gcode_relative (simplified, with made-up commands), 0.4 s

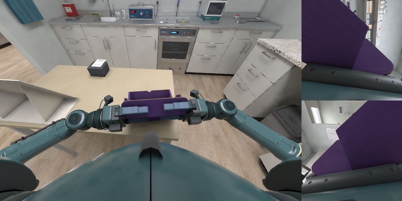R 311 -50 1000, -7 100 0, 27 1 -96, 95. L 302 21 998, 11 -99 -1, -28 -4 96, 95. Base. Head 0 49. Camera 107 0 1297, 66 0 -75, 0 -100 0

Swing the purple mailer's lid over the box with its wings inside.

T1 G91 G1 X47.7 Y4.4 Z24.2 A-1.2 B20.5 C0.1 S95.5
T2 G91 G1 X46.8 Y4.5 Z24.6 A-2.4 B20.1 C-0.7 S94.9
